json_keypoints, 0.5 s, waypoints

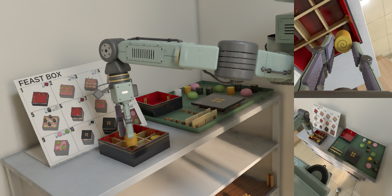R 511 458 96, -16 7 -98, -90 40 18, 32. Base. Camera -222 1027 458, 71 -64 -28, -69 -72 -10
{"arm": {"points": [530.1, 449.2, 213.7, 534.3, 447.3, 91.0, 487.3, 468.5, 100.2]}, "base": [0.0, 0.0, 0.000]}

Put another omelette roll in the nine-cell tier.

{"arm": {"points": [524.4, 451.8, 179.7, 529.9, 449.2, 56.7, 480.2, 471.9, 66.5]}, "base": [-0.6, 0.4, 0.001]}
